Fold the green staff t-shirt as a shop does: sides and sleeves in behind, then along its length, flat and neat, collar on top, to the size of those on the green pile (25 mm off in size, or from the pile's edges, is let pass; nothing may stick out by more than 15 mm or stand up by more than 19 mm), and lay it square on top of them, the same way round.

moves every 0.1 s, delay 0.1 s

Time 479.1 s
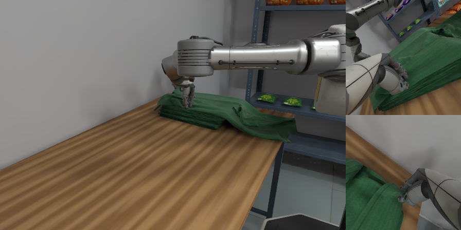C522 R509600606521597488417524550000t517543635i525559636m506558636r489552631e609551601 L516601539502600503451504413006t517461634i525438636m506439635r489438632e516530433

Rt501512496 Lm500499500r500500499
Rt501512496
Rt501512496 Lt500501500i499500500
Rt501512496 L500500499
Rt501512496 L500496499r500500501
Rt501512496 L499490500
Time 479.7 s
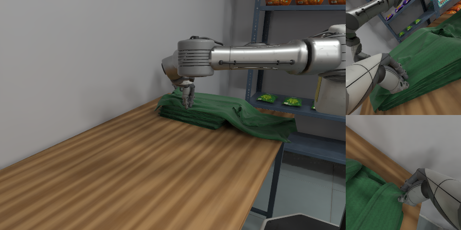C522 R509600606521597488417524550000t517543635i525559636m506558636r489552631e609551601 L516601538502600503451504413006t517461635i524438636m506438635r489438631e516530433

Rt501513496 L497484501i500500499
Rt501513496 L494484504
Rt501512496 L491489507i501500500
Rt501512496 L487495512m500501500e500502519
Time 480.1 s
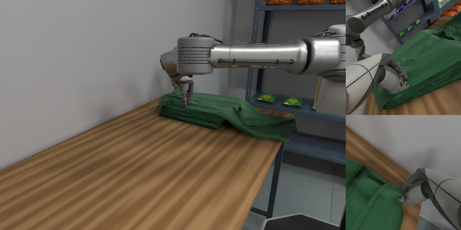C522 R509600606521597488417524550000t517543635i525559636m506558636r489552631e609551601 L514596539502600503451504413007t517461635i524439635m506438635r489438632e516528433

Rt501512496 L481498516e500504524
Rt501512496 L480498518
Rt501512496 L482498517
Rt501512496 L487499512
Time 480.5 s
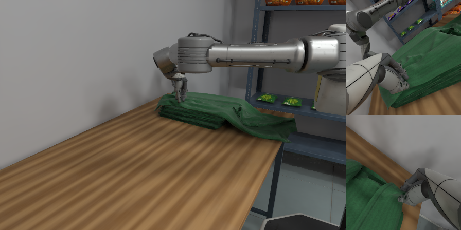C522 R509600606521597488417524550000t517543635i525559636m506558636r489552631e609551601 L507595545502600503451504413006t517461635i525439635m506439635r489438632e516529441

Rt501513496 L493503505
Rt501513496 L497509500
Rt501512496 L499514497
Rt501512496 L499516497
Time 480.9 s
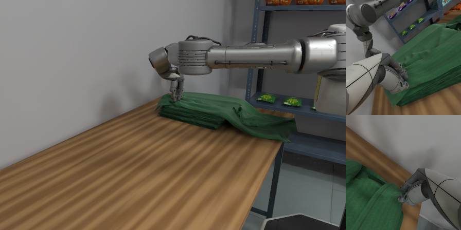C522 R509600606521597488417524550000t517543635i525559636m506558636r489552631e609551601 L503597548502600503451503413006t517461635i525439635m506439635r489438632e517532446

Rt501512496 L500513497
Rt501512496 L501507498m500499500
Rt501512496 Lt500499499
Rt501512496 L500505498m500498501
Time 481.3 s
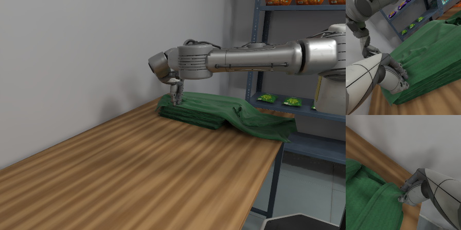C522 R509600606521597488417524550000t517543635i525559636m506558636r489552631e609551601 L502601548502600503451504413006t517462635i525439635m506439634r489438632e517534445

Rt501512496 Lm500498502
Rt501512496 Lt500499500i499499500
Rt501512496 Li499498500m500497502r500499500
Rt501512496 L500502499499499500500t500500501
Rt501512496 L500497499t500501500i500497501m501495502r500498500
Rt501512496 L499491500498497501500t500503500i500496501m501494502r500497500
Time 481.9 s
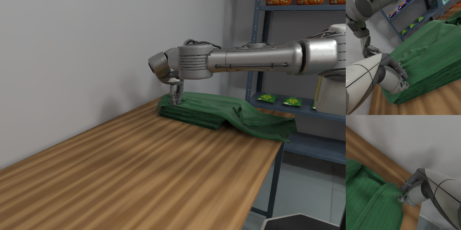C522 R509600606521597488417524550000t517543635i525559636m506558636r489552631e609551601 L502601548502600503452504412007t517461635i524437635m506438635r489437632e517535445

Rt501513496 L498484501498496501500t500501500i500498501m500496502r500499500
Rt501513496 L498482502498494501500t499504500i500497500m500494501r500497500
Rt501513496 L498484503497492501500t500501500i500501500m500500499r500499500
Rt501512496 L497487504497491502500t499504500i501498500m500499499r500496500
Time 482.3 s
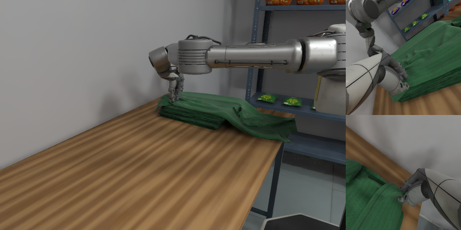C522 R509600606521597488417524550000t517543635i525559636m506558636r489552631e609551601 L501595548501600500458501409015t516464634i524434636m507432637r489434632e517531445

Rt501512496 L496489504497490502500t500501500i501500500m500502499r500499500
Rt501512496 L496490505498489501500t499504500i500496500m500498500r500497500
Rt501512496 L496490506498488501500t500500499i500500499m500501500r500501500
Rt501512496 L496491506498487501500t500503500i500497500m500497500r500497500
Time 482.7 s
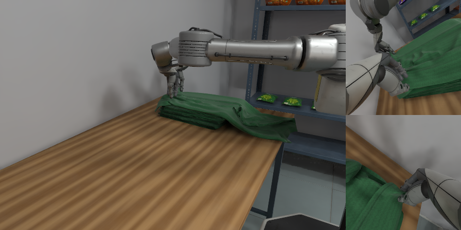C522 R509600606521597488417524550000t517543635i525559636m506558636r489552631e609551601 L498591550499600496472496404019t516467634i525432636m507432636r489432632e517525447

Rt501512496 L496492507498486501500t500501500i500499500m500500499r500499500
Rt501512496 L495493507498486501500t499504500i500496500m500496500r500496500
Rt501512496 L495493507498486501500t500501500i500499500m500499500r500499500e503490513
Rt501512496 L495495507498485500500t499503500i500497500m500496500r500496500e504490513
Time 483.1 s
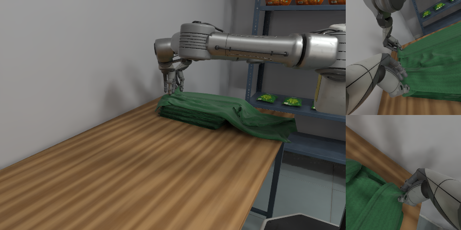C522 R509600606521597488417524550000t517543635i525559636m506558636r489552631e609551601 L496588553500600493492493401023t515469634i525430636m507430635r489429632e518521449

Rt501513496 L496495507498485500500t500501500i500499500m500499500r500499500
Rt501512496 L495495508498486500500t499504500i500496500m500496500r500496500
Rt501512496 L495496507498486501500t500501500i500499500m500499500r500500499
Rt501513496 L495497506497486500500t499503500i500497500m500497500r500497500
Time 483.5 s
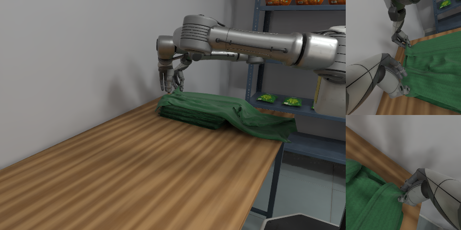C522 R509600606521597488417524550000t517543635i525559636m506558636r489552631e609552602 L494586557502599489513489401029t515472634i525427636m507427635r488426632e519516453

Rt501513496 L496498506497486500500t500501500i500499500m500499500r500499500
Rt501512496 L495499507497486500500t499504500i500496500m500496500r500496500
Rt501512496 L495499506497487500500t500501500i500499500m500499500r500499500
Rt501512496 L495500506497487499500t499503500i500497500m500497500r500497500
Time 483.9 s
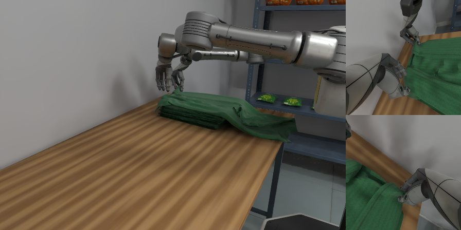C522 R509600606521597488417524550000t517543635i525559636m506558636r489552631e609552602 L491586559506599486533484407035t514475634i525424636m507424635r488423631e521514458

Rt501512496 L495499506497487499500t500501500i500499500m499500500r500499500e507499519
Rt501512496 L495500505497487499500t499504500i500496500m500496500r500496500e507499521
Rt501512496 L494500505497487499500t500501500i500500499m500499500r500499500
Rt501512496 L495502505497487499500t499503500i500497500m500497500r500497500
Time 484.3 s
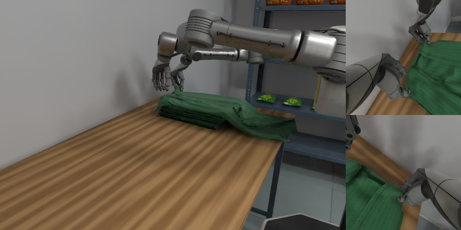C522 R509600606521597488417524550000t517543635i525559636m506558636r489552631e609552602 L489586562511598483549480415040t514477634i525421636m507421635r488420631e523513465

Rt501512496 L494502505497486499500t500501500i500499500m500499500r500499500
Rt501512496 L495502505497486498500t499504500i500496500m500496500r500496500
Rt501513496 L495502506497487498500t500501500i500499500m500499500r500499500
Rt501513496 L495503505497488498500t499503500i500497500m500497500r500497500
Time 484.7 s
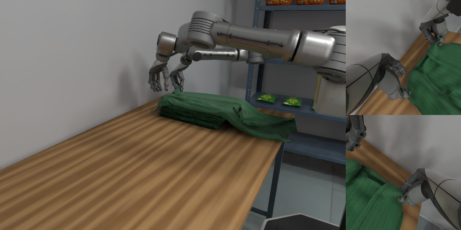C522 R509600606521597488417524550000t517543635i525559636m506558636r489552631e609552602 L486587564518597481564474428045t514480634i525419635m507418635r488418631e526514472

Rt501512496 L495504504497490498500t500501500i500499500m500499500r501500500
Rt501512496 L497503502498492498500t499504500i500496500m500496500r500496500
Rt501512496 L499501501499494499500t499506500i500494500m500494500r500494500
Rt501512496 L499500499t499509500i500491500m500491500r500490500
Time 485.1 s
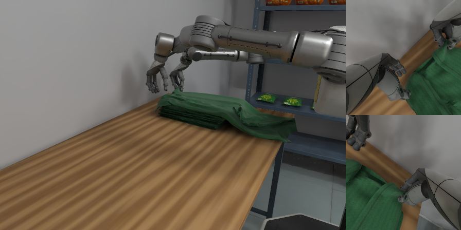C522 R509600606521597488417524550000t517543635i525559636m506558636r489552631e609552602 L484589566524595481573469439051t513483634i525415635m507415635r489415631e529518480

Rt501512496 Lt498510500i500490500m500490500r500490500
Rt501512496 L501499499t498511500i500489500m500489500r500489500
Rt501512496 Lt498511500i500490500m500490500r500490500
Rt501512496
